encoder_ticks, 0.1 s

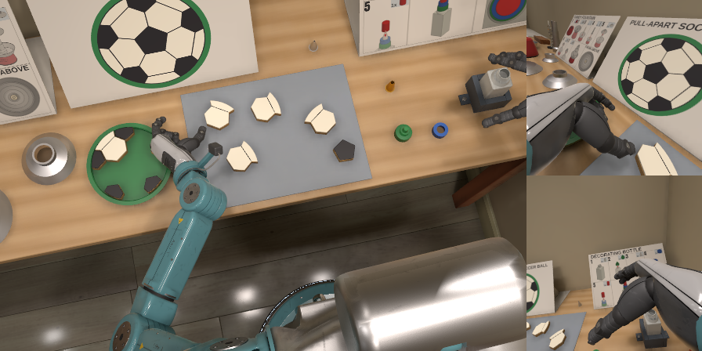R joints -3 41 29 137 65 -64 55, 437 -297 271, 36 72 -59, 92 -36 13, 96, tips 15 -12 123, 21 106 124, 4 106 125. L joints 20 35 -35 105 -16 -62 130, 568 266 55, 69 -36 -63, -46 -89 0, 48, tips 15 -4 125, 15 -90 126, 6 -43 74. Torso joints 312. Base. Camera 106 194 1352, 24 -5 -97, -22 -98 0
2009,2515,2382,3602,2783,1320,2674,96,15,-12,123,21,106,124,4,106,125,2277,2451,1652,3245,1869,1341,3526,48,15,-4,125,15,-90,126,6,-43,74,312,0,0,2048

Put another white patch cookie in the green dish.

2009,2515,2383,3603,2785,1320,2674,96,15,-12,123,21,106,124,4,106,125,2313,2316,1607,3215,1759,1203,3545,49,15,-3,125,15,-90,126,6,-43,74,312,0,0,2048
